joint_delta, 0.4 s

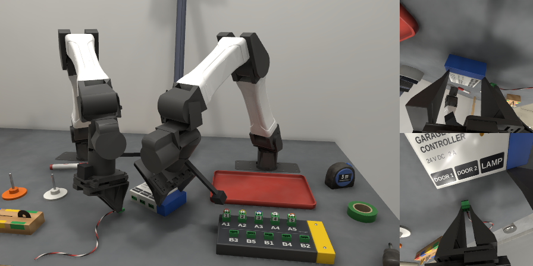R joints 34 26 94 54 99 66, 374 -68 866, 18 -5 -98, 53 84 5, 14. L joints 32 29 88 70 54 -92, 333 50 879, -41 -44 -80, 82 -56 -11, 70. Camera 960 199 1261, -94 -12 -33, -12 99 0

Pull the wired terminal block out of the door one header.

R501502490508502500495 L500499501499500499499
